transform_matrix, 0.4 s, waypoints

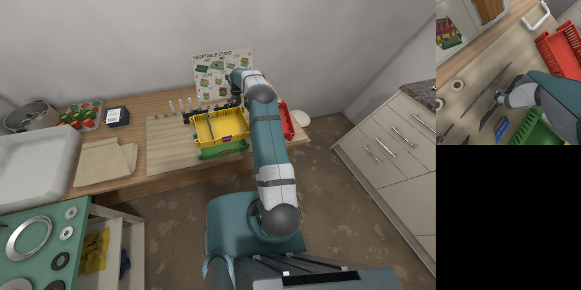R 716 58 76, -12 59 -80, 15 -78 -60, 0, tips 42 53 113, 21 42 64, 5 41 112. Base. Head -4 58. Camera 10 169 766, 53 -3 -84, -6 -100 0
matrix: 0.981 0.152 -0.119 0.716 0.193 -0.784 0.590 0.058 -0.003 -0.602 -0.798 0.076; gripper: 0.000; thumb: 0.042 0.053 0.113; index: 0.021 0.042 0.064; middle: 0.005 0.041 0.112
base: 0.000 0.000 0.000
head: -0.064 1.006

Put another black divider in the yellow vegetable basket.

matrix: 0.981 0.153 -0.118 0.716 0.193 -0.784 0.590 0.058 -0.002 -0.602 -0.799 0.053; thumb: 0.041 0.053 0.113; index: 0.021 0.041 0.064
